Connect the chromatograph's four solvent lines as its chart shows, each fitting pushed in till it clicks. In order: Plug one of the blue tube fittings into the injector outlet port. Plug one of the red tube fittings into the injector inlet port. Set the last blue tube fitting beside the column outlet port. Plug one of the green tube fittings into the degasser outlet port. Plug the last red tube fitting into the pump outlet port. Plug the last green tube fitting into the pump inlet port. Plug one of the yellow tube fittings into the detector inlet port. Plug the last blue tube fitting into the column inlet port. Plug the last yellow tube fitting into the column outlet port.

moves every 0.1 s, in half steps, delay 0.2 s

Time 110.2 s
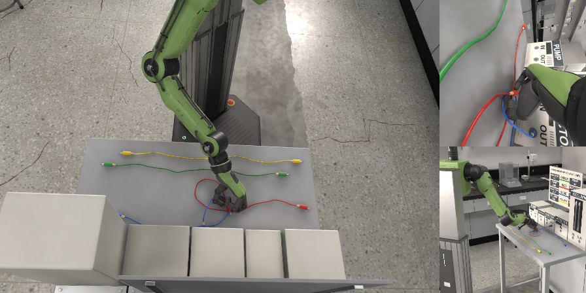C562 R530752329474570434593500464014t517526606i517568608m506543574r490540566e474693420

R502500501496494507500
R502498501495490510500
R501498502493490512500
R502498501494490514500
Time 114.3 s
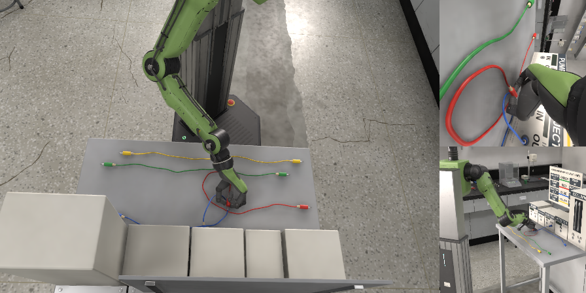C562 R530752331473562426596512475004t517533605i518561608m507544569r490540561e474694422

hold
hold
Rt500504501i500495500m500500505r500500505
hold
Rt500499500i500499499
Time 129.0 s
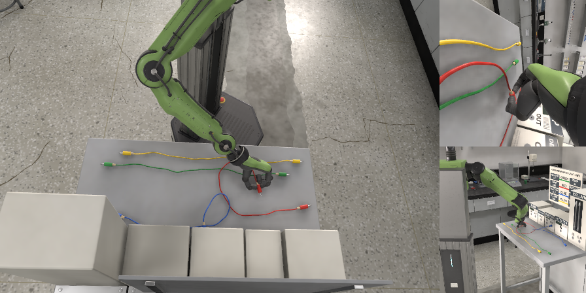C562 R557748345519571432596502529001t519534607i518557609m507544565r490542557e474669397

R482452426496514516500
R470458418496518518500
R452474420494520518500
R438492428494520518500
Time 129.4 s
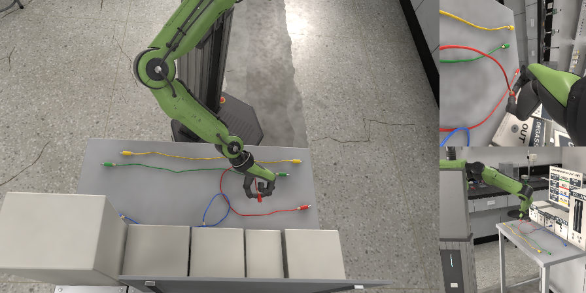C562 R552737330504572430597514519002t519534607i518557609m507545563r490543556e477651382

R428508444496518516500
R428518460496516512500
R438522476498514508500
R452520488498510506500
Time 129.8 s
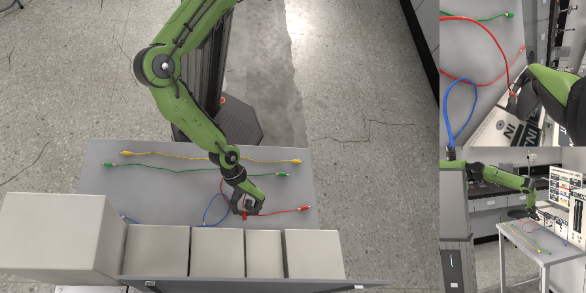C562 R538738318487569429597525506002t519534607i518557609m507545563r490543556e479646379

R470516494498506504500
R482510498500504502500
R492504500
R496500500
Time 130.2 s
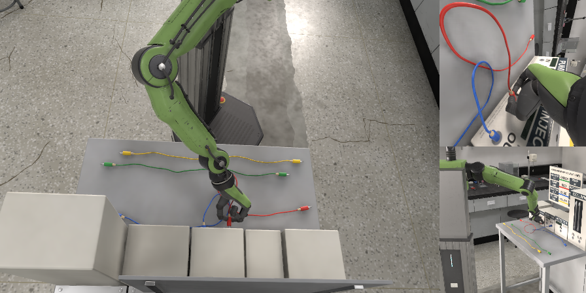C562 R531741316481568429596527501002t519534607i518557609m507545563r490543556e477648381

R498500500
hold
hold
hold
R498498498500498500500
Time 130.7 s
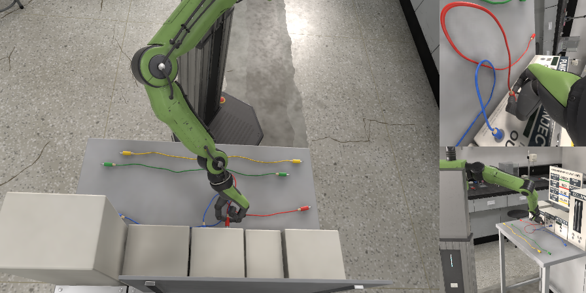C562 R530742315481568430596528501002t519534607i518557609m507545563r490543556e477648381

R496496494500496502500
R496494492
R498496494500498500500
R500500492500498494500
R502502488500498490500
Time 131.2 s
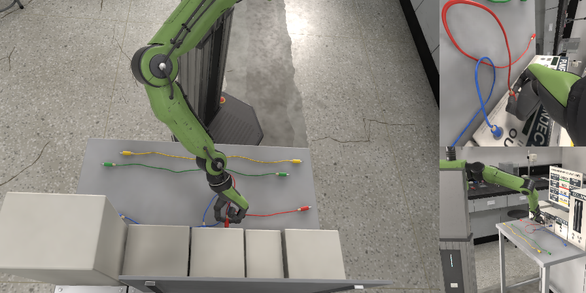C562 R529741314481568429596528502002t519534607i518557609m507545563r490543556e478647380

R502502488500500490500
R500500490
R498500490500500494500
R498500488500500494500
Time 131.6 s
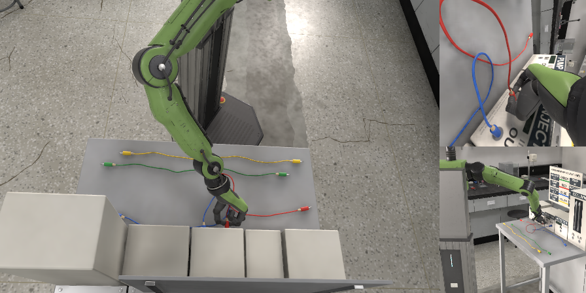C562 R530741312486570430597523503002t519534607i518557609m507545563r490543556e478650381

R496500488498500494500t501525482i506475479r500501500
R496500486498500496500
hold
hold
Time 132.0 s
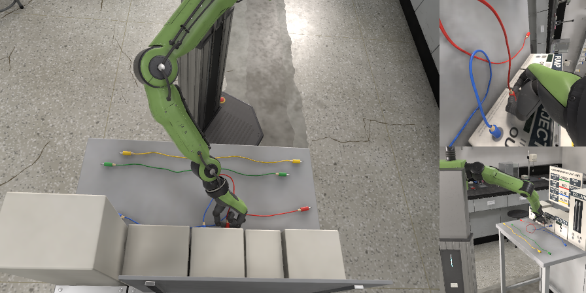C562 R530741311489570429598519503002t519534607i518557609m507545563r490543556e477651382

hold
hold
hold
hold
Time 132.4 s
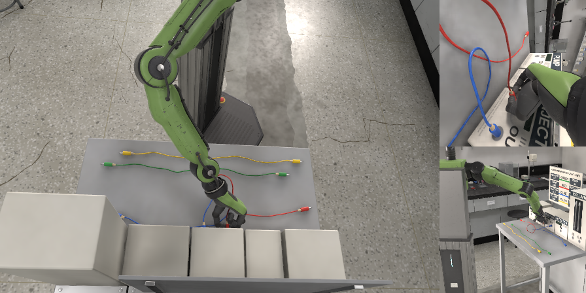C562 R530741310490570429598518503001t519534607i519557609m507545563r490543556e477652383

R498500496t500519488i504480485
R500500500502500502500t499507496i501492496
Rt500499500i500501500
Rt500498500i500502500
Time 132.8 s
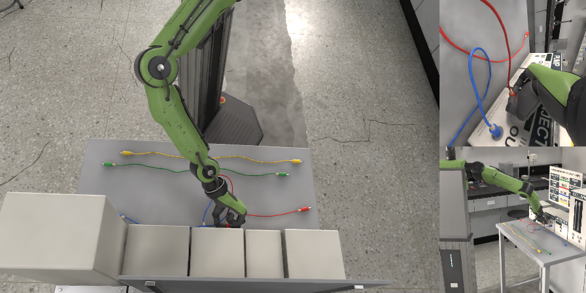C562 R530741310489570429598518503002t519534607i519557609m507545563r490543556e477652383

R500500502500500502500t500496500i500504500
R502502506500502504500
R502504514500502508500t500499500i500503500m500500501
R500504518500502510500t500501500m500499505r500498504
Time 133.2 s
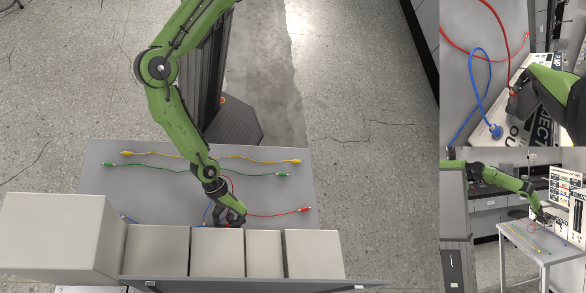C562 R530741310489570429598519503005t519532607i518559609m507545563r490543556e477651382

R500502518498502510500t499502500m500498507r500499505
R500500514498502506500i500500499m500499507r500499505
R500500508m500500506r500499505
Rr500499504
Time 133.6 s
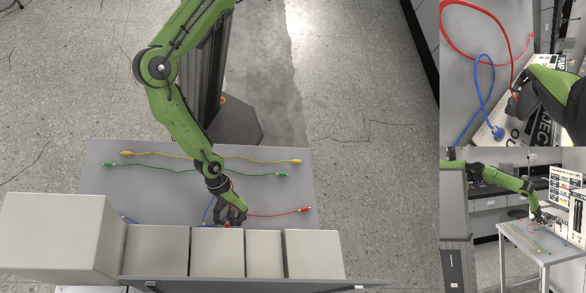C562 R529742313483568429597525502006t519531607i518562609m507543568r490542559e477650382

R500500502500500500500r500499504
Rm500500501r500499502
Rt500504500i500496500
Rt500505500i500495500
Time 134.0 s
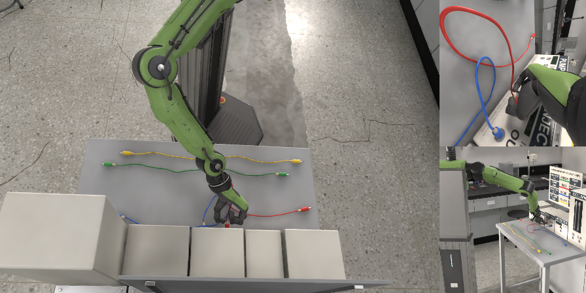C562 R530742314482568429596526501005t518532607i518562608m507543573r490541565e477650382

Ri500495500
Ri501495500
Ri501495500
Rt500501500i501495500
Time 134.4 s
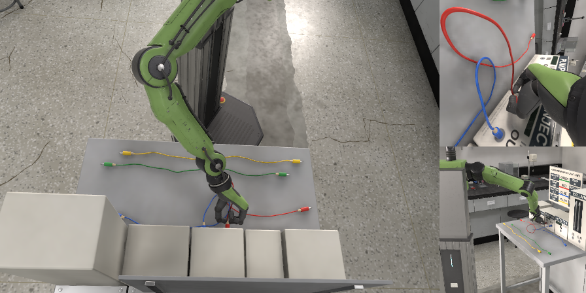C562 R529742314482568429596526501000t518537607i518557608m507543574r490540566e477650382

Rt500500499i500498499
Rt500505497i501494497m500500498r500500498
Rt500508495i501492495m500500497r500500497
Ri501491495m500500497
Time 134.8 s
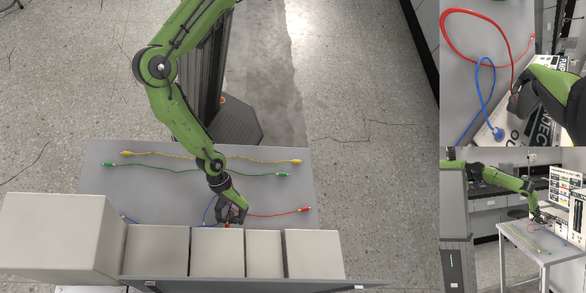C562 R530742314482568429596526501000t518536607i519554608m507543574r490540566e477650382

Ri501493496m500500497r500500497
Rt500505497i501495497m500500497r500500497
Rt500504498i501496498m500500497
Rm500500497r500501497
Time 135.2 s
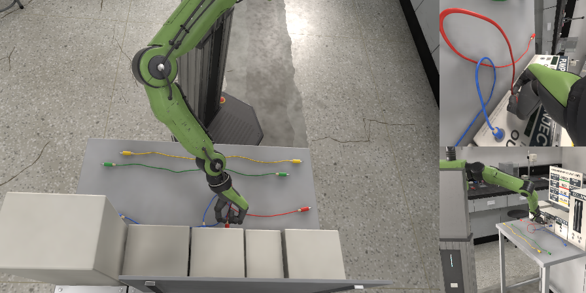C562 R530742314482568429596526501000t518537606i519554608m507543570r490540562e477650382

Rm500500497
R498500494500500498500m500501498
R498498490500500496500
R498498488r500501499
R498498486498500496500t500505498i501495497m500501499
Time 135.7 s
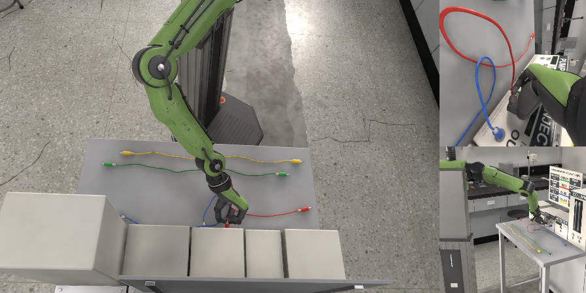C562 R529742314483568429597526501000t518537606i519554608m507544566r490541558e477650382

R498500486i501494497m500501498r500501498
R498498484500500496500t500506498i501493497
R496500482t500507498i501493497r500501499
R496500480500502498500t500508497i501492496m500500499
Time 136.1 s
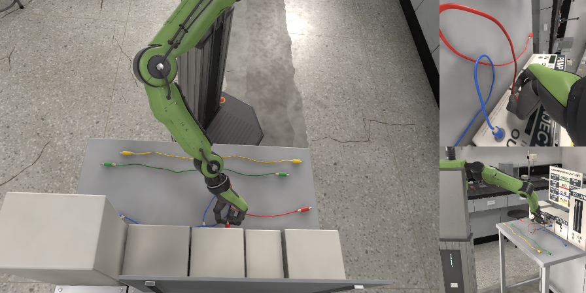C562 R529742313485568429597523501000t518537605i520553608m507545564r490542557e477652383

R496498480
R496496480500500498500
R496498486
hold
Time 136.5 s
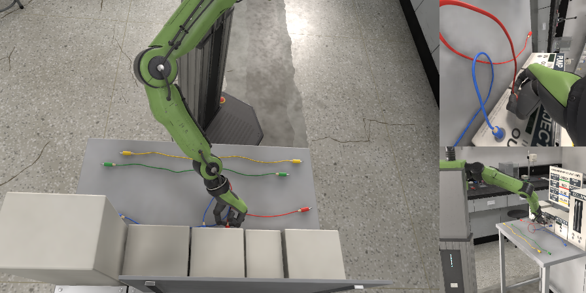C562 R530742312486569429598521501000t519538605i520553607m507545563r490543556e477652383

hold
hold
hold
hold
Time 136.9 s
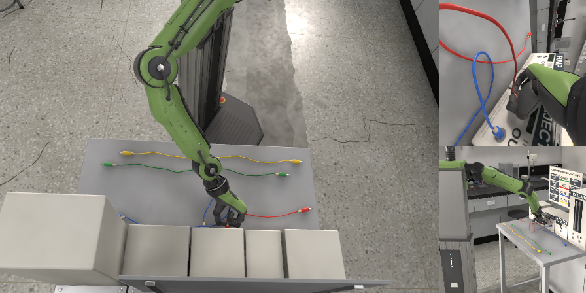C562 R529742312487569429598520502000t519538605i520553607m507545563r490543556e477653383

hold
R498498494t499507498r500500499
R500498500502500502500t499504499i500496498m500499502r500499501
R502494504502500506500t499496502i499505500m500499505r500499505
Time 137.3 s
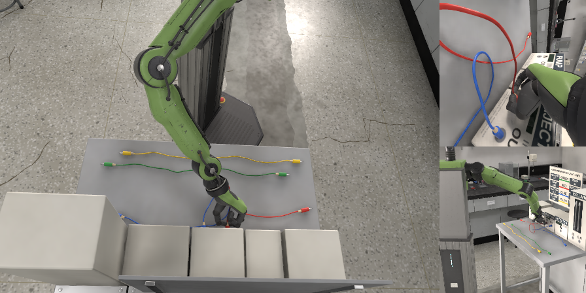C562 R529742312487569429598520502000t519538605i520553607m507545563r490543556e477653383

R504488510500500510500t499490502i498513500m499499510r500497509
R506480518500502516500t499490501i498514500m499499509r500498508
R506474526500506520500t499491500
R510468526496516516500t499496500i499504500r500500502
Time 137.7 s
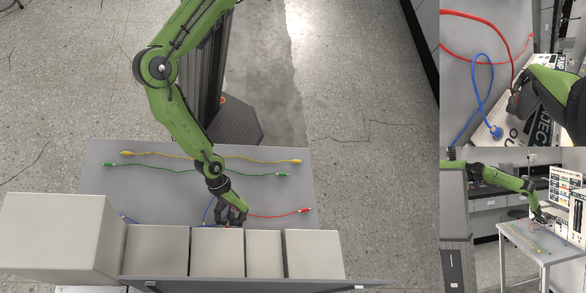C562 R530741313483569429597526502006t518532607i519561607m506544570r490541563e478649381

R514464522492526510500
R510462524488534508500
R502460526486536506500e520474482
R496460530484534504500e514482488
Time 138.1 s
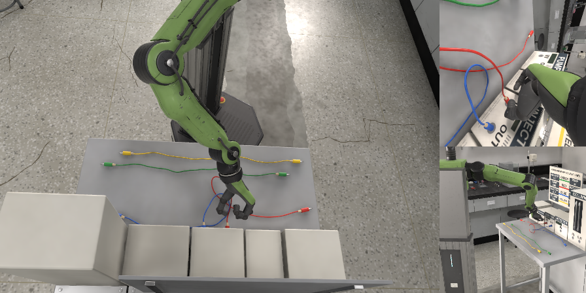C562 R531734318467564430593535487014t517526607i517568607m506543574r490540566e481640376

R488458534484534502500e512482490
R482460540482534500500e520474484
R478458544482534500500e522476484
R472458546480532500500e516482488
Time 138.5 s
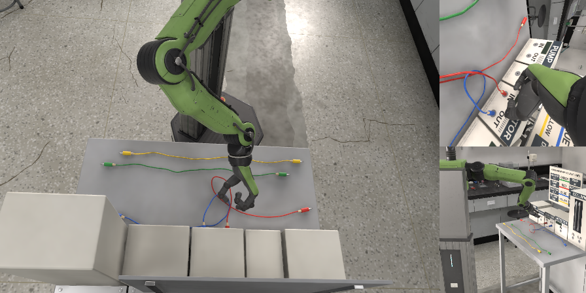C562 R529724326446554435584533458015t517526607i517568607m506543574r490540566e485634372

R468458546480532498500
R464458548478532498500
R462458550478530498500
R464460546480528498500
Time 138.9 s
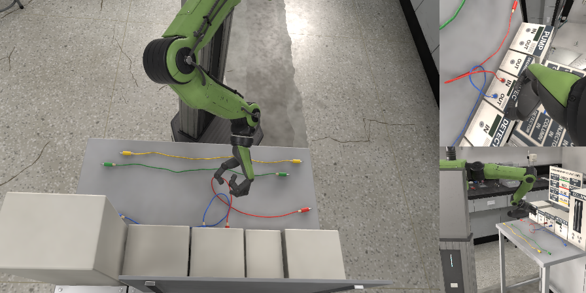C562 R524717334435548441575525438015t517526607i517568607m506543574r490540566e488630370

R468464538482524498500
R474472530486518498500
R480478522490514500500
R488488512
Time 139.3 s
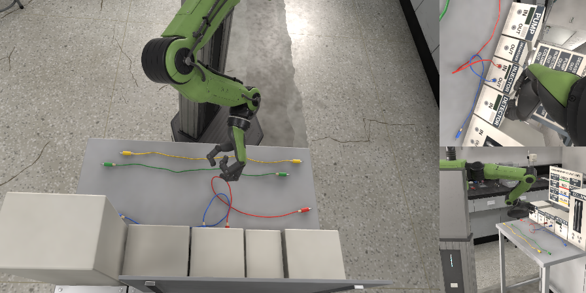C562 R516709343426542448562514423015t517526607i517568607m506543574r490540566e488631370

hold
hold
R500498500
hold
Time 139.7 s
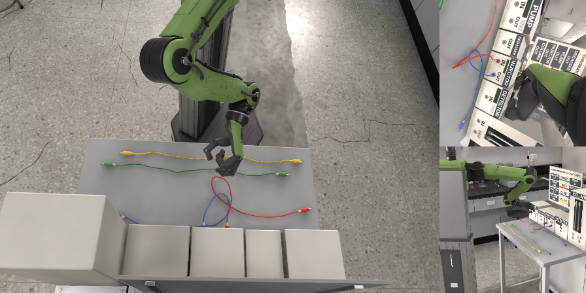C562 R514707346424541450559511420015t517526607i517568607m506543574r490540566e487632371

B500500501
B500500505
B500500513
R502500500 B500500523
B500500532
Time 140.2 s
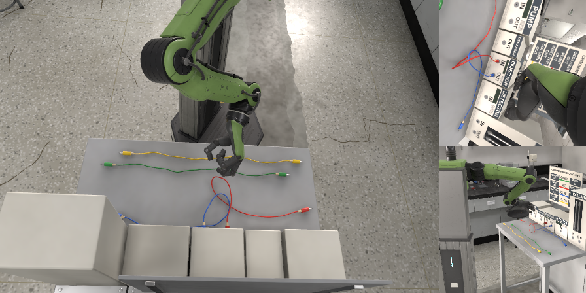C562 R515706346424540449559511420015t517526607i517568607m506543574r490540566e487632371

B500500540
R502498500 B500500549
B500500557
B500500564
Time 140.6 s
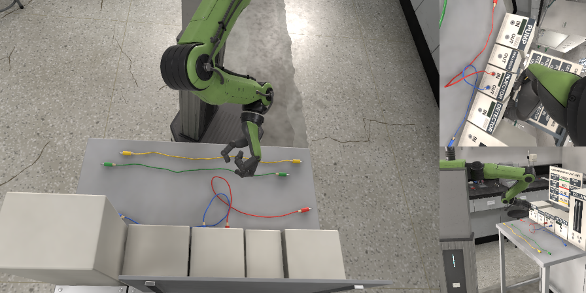C562 R530706345429540442567511427015t517526607i517568607m506543574r490540566e497632367

R502500500 B500500569
B500500574
B500500579
B500500583
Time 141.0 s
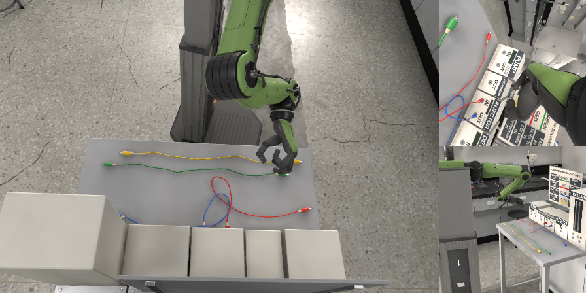C562 R562706348443540428581512443015t517526607i517568607m506543574r490540566e527632363

R501498503 B500500584
B500500585
B500500585
B500500584
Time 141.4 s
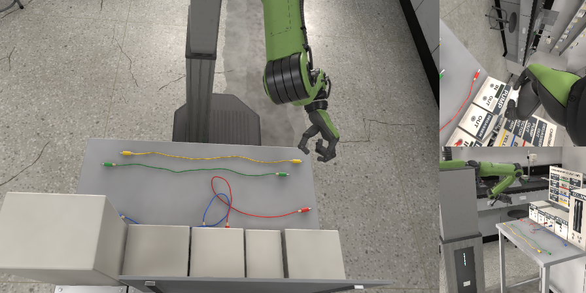C562 R591706357460540418591512461015t517526607i517568607m506543574r490540566e550632364

B500500582
B500500579
R500500500 B500500575
B500500570
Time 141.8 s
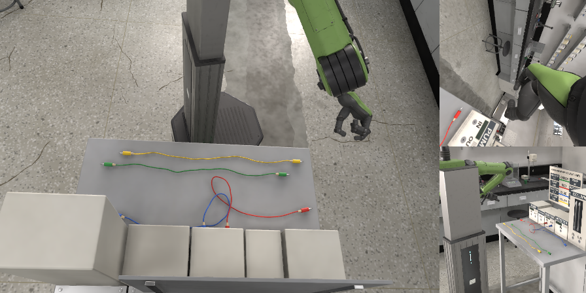C562 R622706376481540411598512484015t517526607i517568607m506543574r490540566e580632372

B500500563
B500500556
B500500549
B500500541
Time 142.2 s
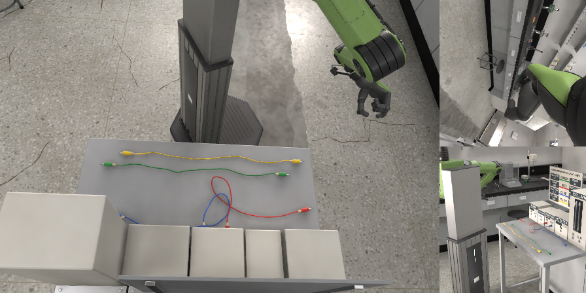C562 R643706395499540409599512504015t517526607i517568607m506543574r490540566e603632385

R497500499 B500500532
B500500522
B500500513
R499500498 B497500505
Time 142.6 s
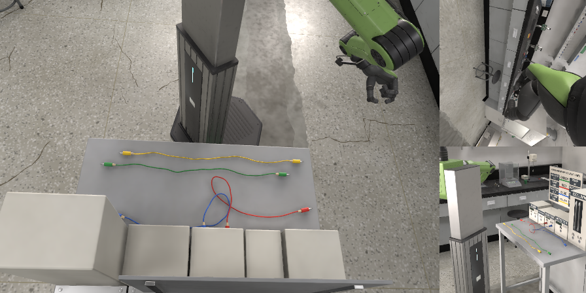C562 R652706408509540409598512515015t517526607i517568607m506543574r490540566e616632395

B486500500
B470500499
B457500500
R488498495501500497500 B454500500
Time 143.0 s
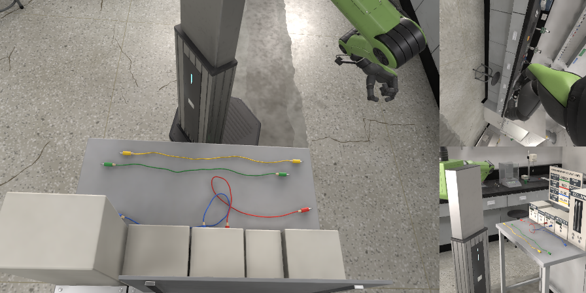C562 R652707409510540409598512516015t517526607i517568607m506543574r490540566e617632396

B459500500
B473500500
R510502506 B489500499
B499500495
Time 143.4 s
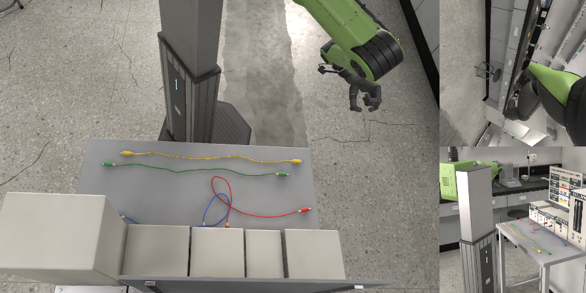C562 R635706397511541409598511516015t517526607i517568607m506543574r490540566e603631386

B501500487
B501500477
B500500468
B500500461
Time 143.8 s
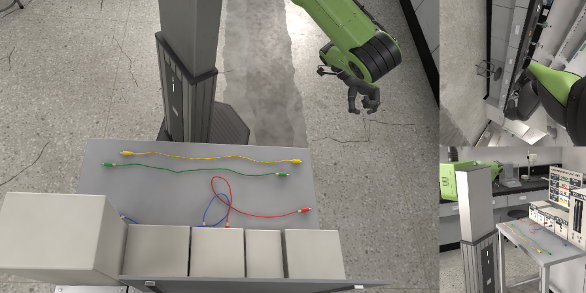C562 R634706395508540409598511514015t517526607i517568607m506543574r490540566e599631383

R500500500 B500500455
R501500502 B500500448
B500500441
R497500500 B500500435
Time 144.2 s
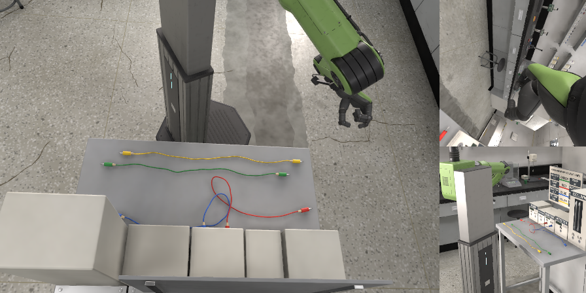C562 R623706381498540409599511502015t517526607i517568607m506543574r490540566e589631374

R496500498 B500500430
B500500425
B500500421
B500500418
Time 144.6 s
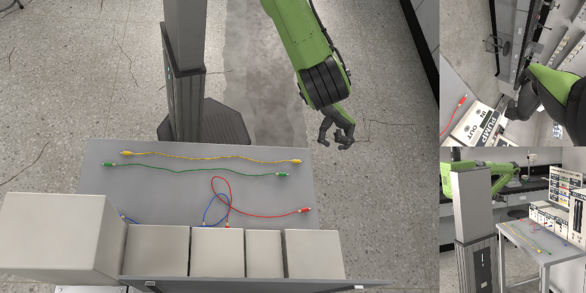C562 R598706359478540411597511480015t517526607i517568607m506543574r490540566e562631359

B500500416
B500500414
B500500414
B500500413
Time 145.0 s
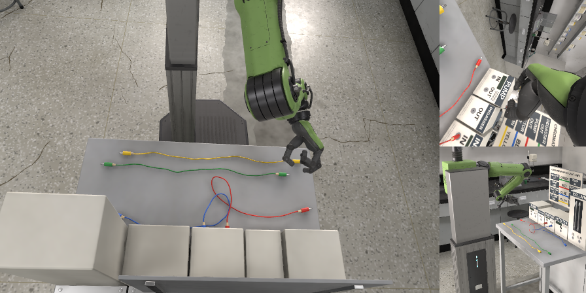C562 R567707342457540419590511458015t517526607i517568607m506543574r490540566e532631351

B500500414
B500500416
B500500418
B500500421
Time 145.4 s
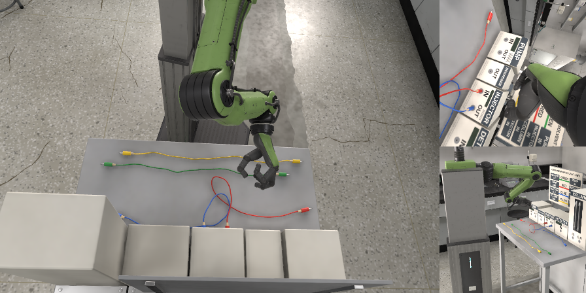C562 R536706334440540431578511439015t517526607i517568607m506543574r490540566e508631350

B500500425
B500500430
B500500436
B500500442
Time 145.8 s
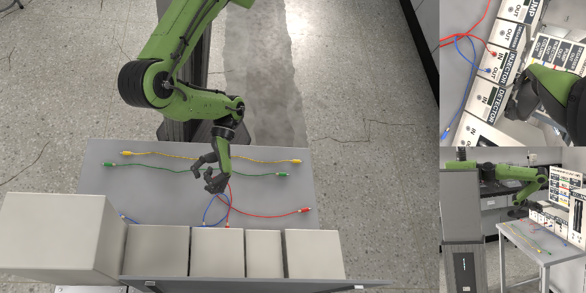C562 R503706332426540446563511423015t517526607i517568607m506543574r490540566e478631355

B500500448
B500500455
B500500463
R502500500 B500500471
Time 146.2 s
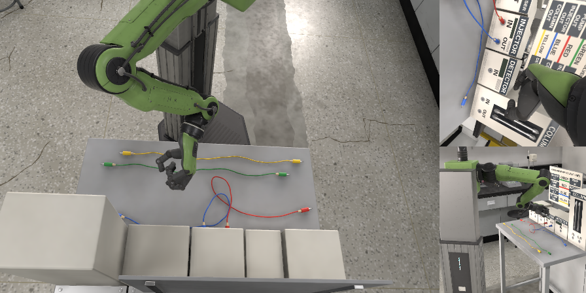C562 R479706336418540459549511414015t517526607i517568607m506543574r490540566e457631362

B500500479
R502498500 B500500487
R504498499
hold
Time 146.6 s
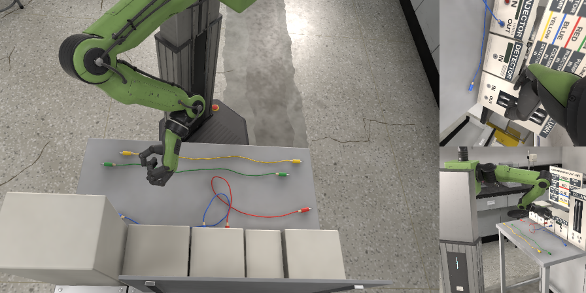C562 R468707339415540465542511410015t517526607i517568607m506543574r490540566e447631368

hold
hold
hold
R493510493499506496500
R483522487498512492500
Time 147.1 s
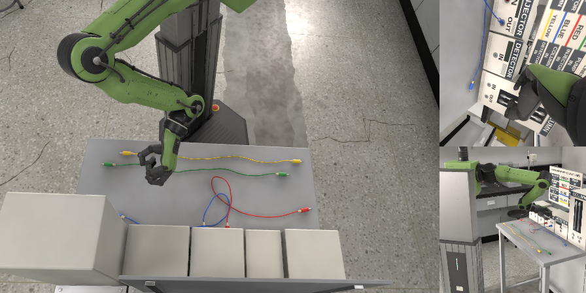C562 R468706339415540466542511410015t517526607i517568607m506543574r490540566e446631369

R473534479497518486500
R466542474497520484500
R464550471496524480500
R461556469496526478500
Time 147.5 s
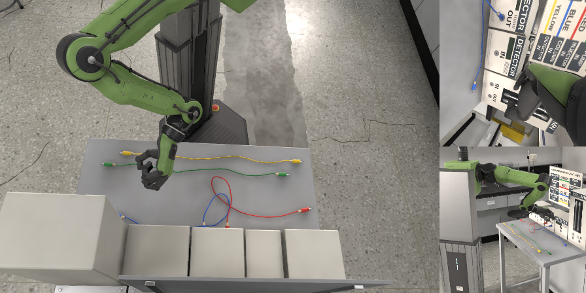C562 R465710337415545472535508407015t517526607i517568607m506543574r490540566e442636373

R459560469494528479500
R459560469494528479500
R462562471494528479500
R464560471494526481500
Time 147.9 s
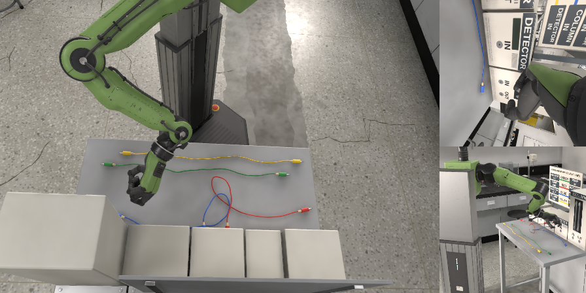C562 R457722331418556486518502402015t517526607i517568607m506543574r490540566e437647382

R466556474495524483500
R471550479495520485500
R476540484495516487500
R481528487496512491500
